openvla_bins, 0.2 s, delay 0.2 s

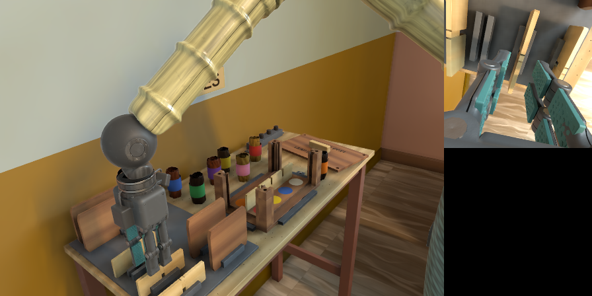R -132 200 636, 7 91 40, 76 22 -61, 30. Camera 507, -6 -91 -40

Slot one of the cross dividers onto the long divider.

128 136 130 127 128 129 69
